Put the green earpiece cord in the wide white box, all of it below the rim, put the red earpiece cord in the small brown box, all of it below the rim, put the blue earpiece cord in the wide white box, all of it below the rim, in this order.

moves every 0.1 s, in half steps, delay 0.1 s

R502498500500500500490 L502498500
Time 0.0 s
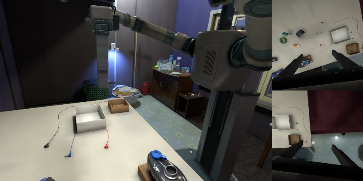C519 R449529491500600500476500597128e502474557 L478529354500600500476500597128e558472325

R501508484500498500500
R498522458500496500480
R494542424500494500500
R491558394500492500483
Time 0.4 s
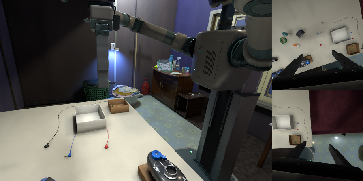C519 R448532487500600500475500597101e501474555 L478528354500600500476500597128e558472325

R490570374500490502500
R489576366500488502483e462534386 L504498500
R491576364500488502500
R489576364498488502483
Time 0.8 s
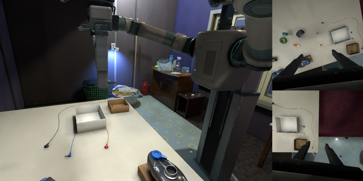C519 R446544466501600500469500595067e494479539 L478529354500600500476500597128e557472325

R489576364498490502500
R489580364498490502485 L502498502
R489584368500490502500
R490588376500492502494
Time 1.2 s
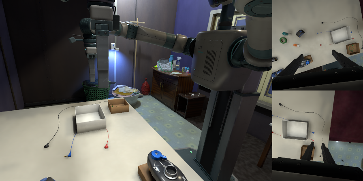C519 R444558442501600500463500593034e490487517 L478529354500600500476500597128e558472324

R493584396498494502500
R494572422498496502500
R496550454
R499526478
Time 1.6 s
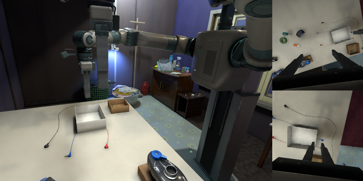C519 R443572424501600501460500592029e491497496 L478529354500600500476500597128e558472324

hold
hold
hold
hold
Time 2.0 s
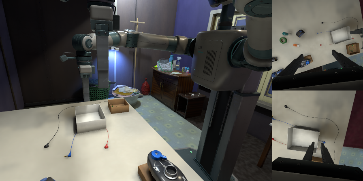C519 R443574422500600500460500591029e492499492 L478529354500600500476500597128e558472325

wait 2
R502496506
hold
R502496506
hold
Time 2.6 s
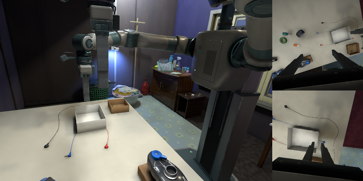C519 R442574423500600500460500591029e491499493 L478529354500600500476500597128e558472324

hold
hold
R504516502
R504536502
R504556504
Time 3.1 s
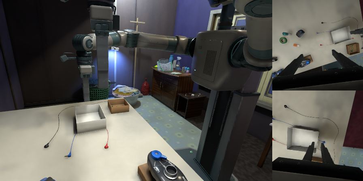C519 R443575423500600500460500592029e491499493 L478529354500600500476500597128e558472325

R502560502
R502558502
R502548502
R502532502
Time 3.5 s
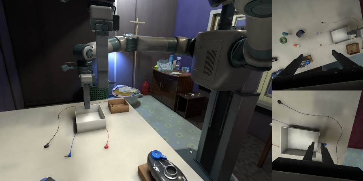C519 R443585423500600500460500591029e491505492 L478529354500600500476500597128e558472325

R502514504500500500493
hold
hold
R502498502498500500493
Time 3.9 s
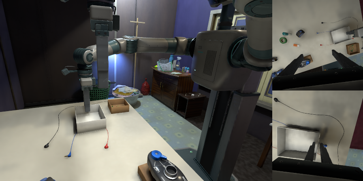C519 R443589423500600500460500592022e491508492 L478529354500600500476500597128e558472324

hold
R502498502500500500494
hold
R502498502500500500497
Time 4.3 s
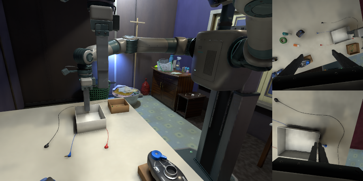C519 R443589423500600500460500592007e491508492 L478529354500600500476500597128e558472324

R502498504
hold
R502494504
R502478502500500500497
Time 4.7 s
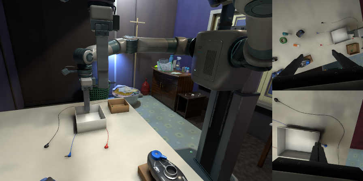C519 R443589423500600500460500592002e491508492 L478529354500600500476500597128e558472325

R500460504 L500500504500498500493
R497450514e500468500 L489514515500486500500
R491450528500500500504e499470514 L476534531500472500493
R481466553 L459558550500454500500
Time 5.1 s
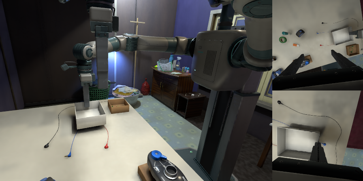C519 R442583424500600500460500591002e491505493 L477530355500600500472500596113e557473325

R472482576 L445576565498440500493
R465494592 L436586571498432500500
R463498598 L432592576498428502493
R463498598 L432592576500426502500
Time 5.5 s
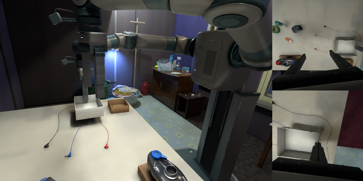C519 R437580436500600500460500591002e490502501 L467543365501600500440501580099e548477332

R465498594 L434592573500426502493
R468498582 L434592573500426502500
R475498565 L434592575500426502493
R486498541 L436590573500428502500
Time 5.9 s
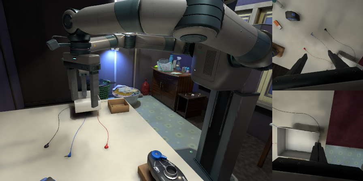C519 R430580451500600500460500591002e489502512 L455560378501600500411501546085e535485345

R495496520 L439586567500432504493
L451570555500446504500
L464550540500460504493
L479526523500476502500
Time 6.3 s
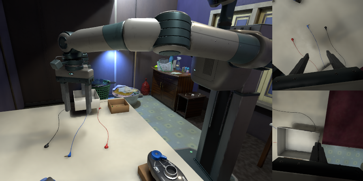C519 R428580455500600500460500592002e488502515 L445574389501600500401501510071e526495360

R504498500 L493510510500488502493
hold
L502498500500500502493
hold
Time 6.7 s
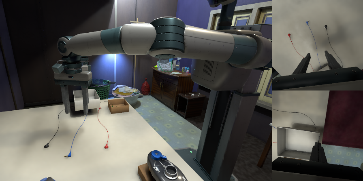C519 R429580455500600500460500592002e488502515 L442577391500600500400500502057e524498365

L502498500498500500493
hold
L504498500500500500493
hold
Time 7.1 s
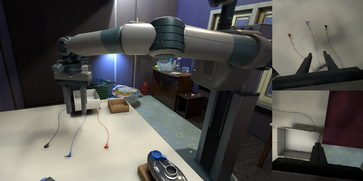C519 R429580455500600500460500592002e488502515 L442577391500600500400500502043e524498365

L504498500500500500493
R504496498
L504498500500500500493
hold
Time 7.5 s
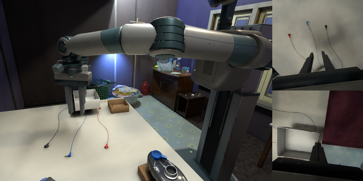C519 R429580455500600500460500591002e488502515 L442577391500600500400500502029e524498365

L504498500500500500493
R504498500
L502498500500500500493
hold
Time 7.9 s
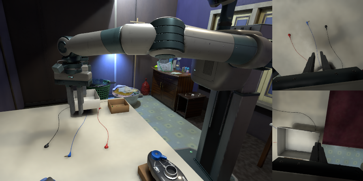C519 R429580455500600500460500591002e488502515 L442577391500600500400500502015e524498365

L504510500e499506510
L508532500
L510556499500502502500
L508570500
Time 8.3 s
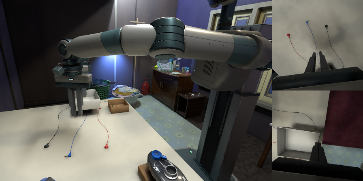C519 R429580455500600500460500592002e488502515 L443580391500600500400500502016e524498365

L506570500
L504560502
L504546502
L504536500
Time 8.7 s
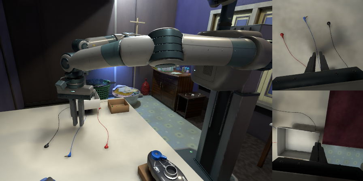C519 R429580455500600500460500592002e488502515 L443592391500600500400500503016e523505365

L504522500
L502512500
hold
hold
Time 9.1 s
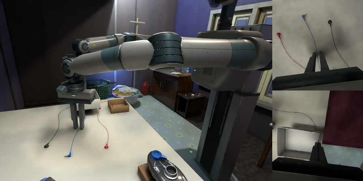C519 R429580455500600500460500592002e488502515 L443595391500600500400500503016e523507365

hold
L502502500
L502500500500500500497
hold
L502500500500500500497
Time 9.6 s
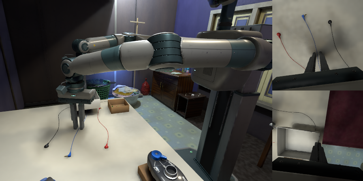C519 R429580455500600500460500592002e488502515 L443595391500600500400500503014e523508366

L504500500500500502497
L504500500500500502497
hold
L502500500500500500497
